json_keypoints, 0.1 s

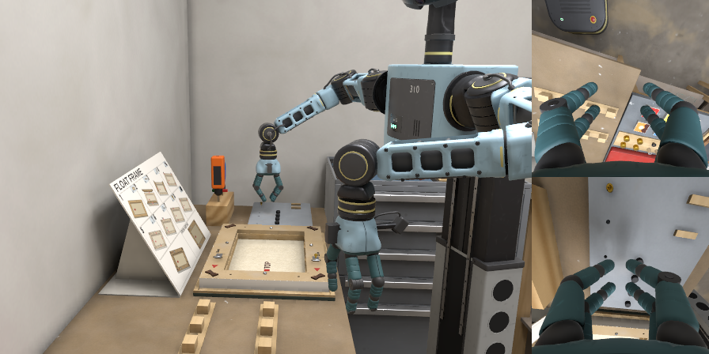R 306 -561 60, 1 4 -100, -99 14 0, 14, tips 19 -15 131, 19 15 131, -19 15 131, -19 -15 131. L 391 336 137, 0 0 -100, 0 100 0, 59, tips 18 38 131, 19 -38 131, -19 -38 131, -19 38 131. Base. Camera 716 1031 503, -24 -95 -22, -97 24 1
{"right": {"points": [305.5, -565.9, 179.5, 323.0, -563.0, 59.6, 289.5, -558.1, 59.6], "thumb": [18.7, -15.2, 130.7], "index": [18.6, 14.8, 131.1], "middle": [-18.6, 15.1, 131.0], "ring": [-18.6, -15.0, 131.1]}, "left": {"points": [391.3, 335.9, 256.8, 390.9, 375.3, 136.7, 390.8, 296.1, 136.9], "thumb": [18.4, 37.7, 131.3], "index": [18.6, -37.8, 130.9], "middle": [-18.6, -37.9, 130.8], "ring": [-18.6, 37.9, 130.8]}, "base": [0.0, 0.0, 0.000]}

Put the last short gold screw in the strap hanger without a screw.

{"right": {"points": [308.9, -635.9, 171.7, 326.3, -634.9, 51.8, 294.0, -626.4, 51.8], "index": [18.6, 14.9, 131.1], "middle": [-18.6, 15.2, 130.9], "ring": [-18.6, -14.5, 131.2]}, "left": {"points": [391.3, 336.0, 256.9, 390.9, 375.4, 136.8, 390.8, 295.8, 137.0], "index": [18.6, -38.4, 131.0], "middle": [-18.6, -38.2, 130.8], "ring": [-18.6, 38.2, 130.9]}, "base": [-0.1, 0.0, 0.000]}
